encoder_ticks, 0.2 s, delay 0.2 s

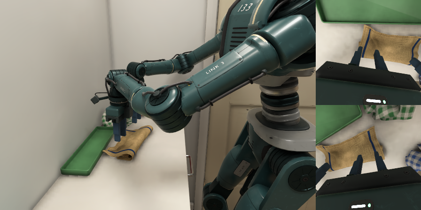R joints 53 30 -67 92 57 -92 66, 471 -135 861, 4 -1 -100, -19 -98 0, 35. L joints 54 9 -65 74 50 -95 45, 496 23 857, 3 1 -100, -18 -98 -1, 35. Torso joints 448. Base. Camera 278 697 1208, 11 -94 -32, -99 -12 0
2653,2391,1283,3098,2695,997,2795,35,2668,2147,1307,2884,2612,971,2557,35,448,0,0,2048

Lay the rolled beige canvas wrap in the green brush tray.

2631,2420,1264,3201,2623,1005,2866,35,2639,2201,1283,3018,2568,989,2629,35,449,0,0,2048
